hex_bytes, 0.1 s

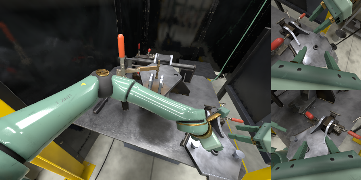R 430 424 212, -35 74 57, 85 -1 53, 60. L 305 412 177, 70 72 4, 5 0 -100, 60. Base. Head 17 41. Camera 565, 0 66 75, 100 0 0

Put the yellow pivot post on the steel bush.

80080080080080080074A80080080080080080073F7F77FE7F5800800
